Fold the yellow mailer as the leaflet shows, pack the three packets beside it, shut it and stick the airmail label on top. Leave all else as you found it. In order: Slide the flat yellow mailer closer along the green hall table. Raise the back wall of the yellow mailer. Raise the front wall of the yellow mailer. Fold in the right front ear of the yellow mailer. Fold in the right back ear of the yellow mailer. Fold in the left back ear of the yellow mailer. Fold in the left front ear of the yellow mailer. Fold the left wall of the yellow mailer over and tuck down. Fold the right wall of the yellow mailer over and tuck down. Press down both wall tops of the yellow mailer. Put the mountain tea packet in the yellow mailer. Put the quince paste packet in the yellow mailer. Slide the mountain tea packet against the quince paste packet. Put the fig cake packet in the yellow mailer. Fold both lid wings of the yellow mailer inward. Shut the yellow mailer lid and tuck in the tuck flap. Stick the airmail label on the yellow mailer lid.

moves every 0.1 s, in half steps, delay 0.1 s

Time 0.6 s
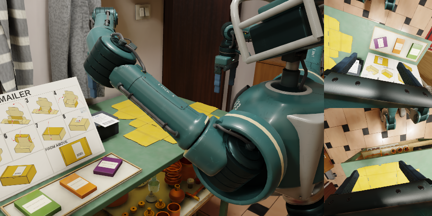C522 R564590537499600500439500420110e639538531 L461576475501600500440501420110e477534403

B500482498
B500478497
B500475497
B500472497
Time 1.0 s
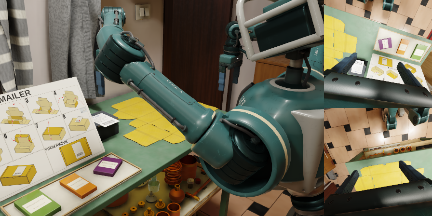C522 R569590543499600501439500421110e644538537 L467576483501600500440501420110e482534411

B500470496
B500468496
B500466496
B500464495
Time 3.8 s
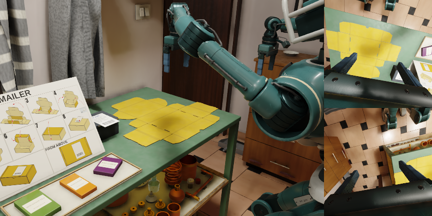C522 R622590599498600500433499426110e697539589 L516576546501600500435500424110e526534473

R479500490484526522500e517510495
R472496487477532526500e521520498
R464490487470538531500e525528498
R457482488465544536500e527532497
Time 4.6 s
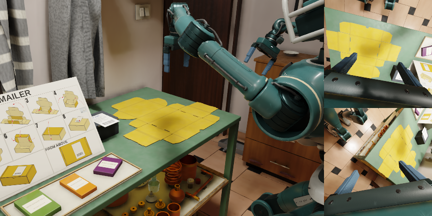C522 R605582595441576472422438495110e708553588 L516576546501600500435500424110e527534473

R440424520419560545500e515560507
R443416533407556543500
R449414548397552543500e500568514
R453416561387546539500e491566517
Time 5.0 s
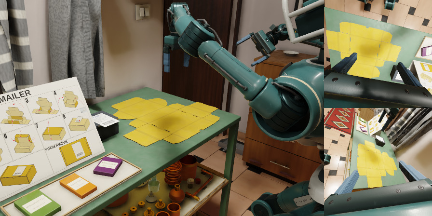C522 R594567600412536469453434559110e710563590 L516576546501600500435500424110e526534473

R457424572380538538500e478566521
R459440582372532534500e470562523 Le502498500
R456458586368524532500e461552528
R449478582365516527500
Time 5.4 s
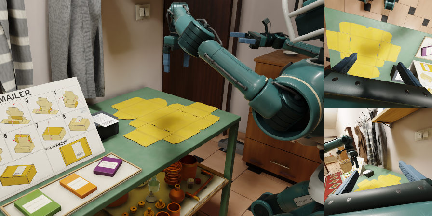C522 R584551615402486489488505599110e706577594 L516576546501600500435500424110e527534473

R438506574364510521500
R429528558367506515500
R420546539370504510500
R414562517376504502500
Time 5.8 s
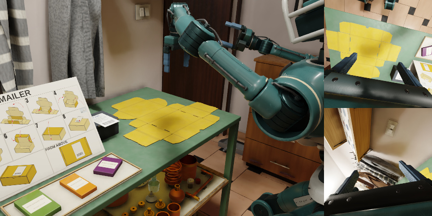C522 R571551632406474521487587547110e693585601 L516576546501600500435500424110e527534473

R412576495383506496500e422498525
R422588484388510490500e423482521
R441594488397518488500e434484515
R461598493405526485500e439492510
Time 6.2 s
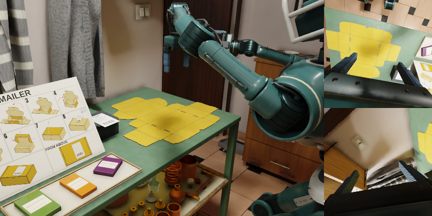C522 R552567632407503537487591460110e676585607 L516576546501600500435500424110e527534473

R477596494413532485500e442494506
R486590487422536484500e451496503
R493584481430536484500e453494502
R501576474438536481500e457492501
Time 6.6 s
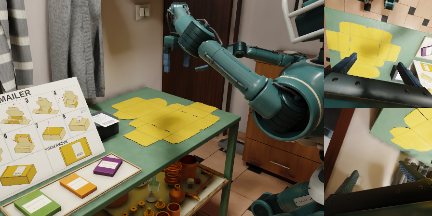C522 R546589630419540543479547415110e663584608 L516576546501600500435500424110e527533473

R507566473447536480500e460492499
R511558472456536482500e460488499
R513548472462534483500e466490498
R515538474468530484500e472496497
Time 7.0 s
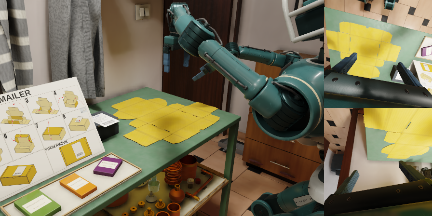C522 R547604624438567540458514410110e654582608 L516576546501600500435500424110e527534473

R514530476476526486500e474492497
R512526480482522487500e476494498
R509518485486516489500e484496497
R508512489489512492500e486494498
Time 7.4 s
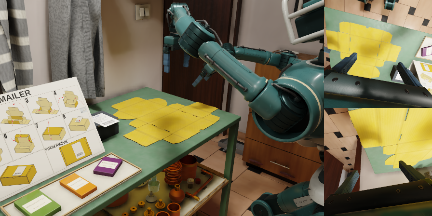C522 R549611619454581536440502420110e648580608 L516576546501600500435500424110e527534473

R506508491495508495500
hold
hold
R495506503500500500484 L498502500500500500484
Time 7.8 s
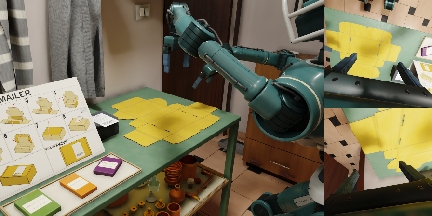C522 R551613617459585535435500424110e646580607 L516576546501600500435500424110e527534473

R471538525 L484516497503500505500
R447572546498500500469 L466536496508500510469
R445576545 L440564494515500517500
R455560537500498500472 L419586490520500524460
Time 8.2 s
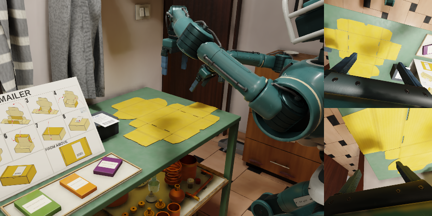C522 R545621622460585534435500424091e641583606 L512580546497600503435500424110e525535471

R470540523 L403604487525498529463e460538438
R483526515502500502474 L394614489527498531460e463544443
R490520510 L394618491527500531465e467552456
R491518506500500500476 L397616496523500529460e473558469
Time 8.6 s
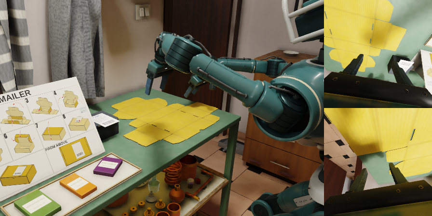C522 R538631628459585534436500423055e635587603 L492603543476595520436500423073e516544459

R491514506 L413604501519500522467e480556488
R493510507500500500477 L428588508515500517461e485552505
R495508505 L446568517e492544521
R496508501500500500478 L464554522503500505463e497538530
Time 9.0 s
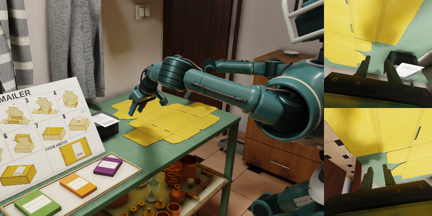C522 R536634630459585534436500424022e633589602 L472626543461586533435500424037e511556456

R498506502 L476538520e499530528
R498502502 L483526515e502518523
L490514508
hold
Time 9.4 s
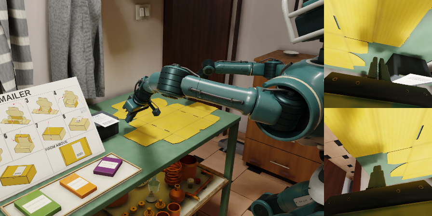C522 R535636630460585534436500424000e632589602 L466635547459584535435500424001e511563462

R500500500
hold
hold
hold
R507516505 L498516498
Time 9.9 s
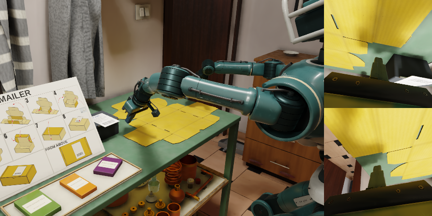C522 R535636631459585534436500424000e632589602 L466636548459584535435500424000e511563462

R510532510 L499534494
R507528507 L499538496
R502516502 L500530498
R502514500 L502522498
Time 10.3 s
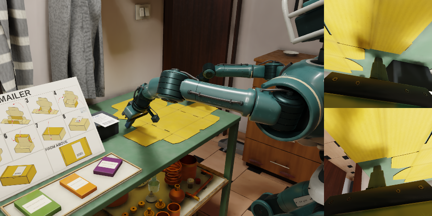C522 R536641632459585534436500424000e633592602 L465643547459584534435500424000e511567463

R502518498 L502516498
R505512495 L505508495
R512504490 L512504490
R522504481500500500500 L522504481498500498500e494504475
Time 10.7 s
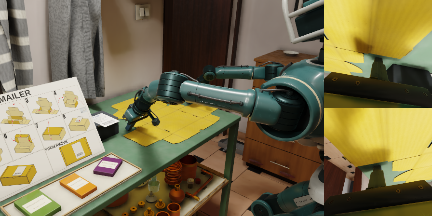C522 R537643631459585534435500424000e633593602 L466645546458584535435500424000e511568462

R531504473 L531504473
R545504461e546498514 L541504463
R555504455e552494515 L553504454
R562504448 L562504448
